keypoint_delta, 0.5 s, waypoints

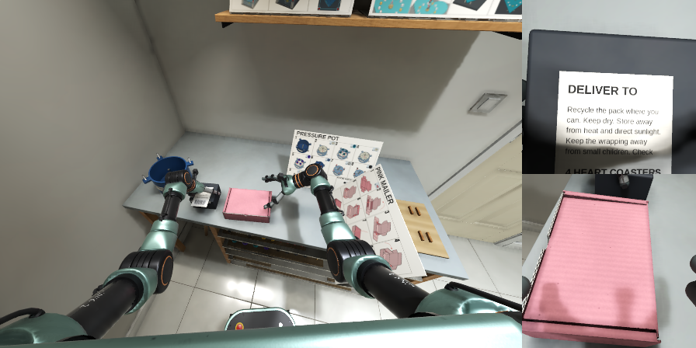R 24 645 466, -80 59 8, 0 -13 99, 120, tips 0 -70 146, 12 68 147, -12 68 147. L -288 715 514, 10 91 40, 99 -6 -11, 124, tips 0 74 146, 12 -66 148, -12 -67 149. Base. Head -3 48. Camera 1580, 0 75 67, 100 0 0

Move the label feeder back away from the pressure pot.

R498499499501500514501503488t500506499i500493499m500492499 L488453492500498499510498511t500500500i500499499m500498498 B500500501
